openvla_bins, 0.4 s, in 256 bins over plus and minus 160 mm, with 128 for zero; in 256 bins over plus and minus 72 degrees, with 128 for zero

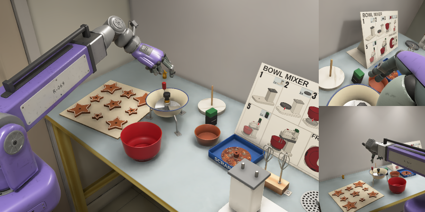R 7 -125 1277, 29 61 74, 86 17 -48, 69, tips 15 6 122, 24 90 123, 7 90 123, -8 31 78, -18 32 69. Base. Camera 1683, -5 -83 -56

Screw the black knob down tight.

120 103 117 143 136 121 190 128 128 128 128 128 128 128 128 128 128 128 128 128 128 128 128 128 128
